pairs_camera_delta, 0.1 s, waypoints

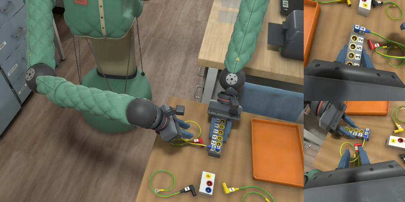R 119 100 934, 72 32 62, 20 76 -62, 28. L 236 125 995, -19 97 17, -96 -22 18, 40. Camera 868, 0 -63 -77

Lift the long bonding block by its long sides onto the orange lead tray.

R: position x=-1 y=+0 z=+0 rotation rx=+0.1 ry=+0.1 rz=+0.2 | L: position x=+9 y=-13 z=-2 rotation rx=+0.2 ry=+0.1 rz=-0.3 grip=-10
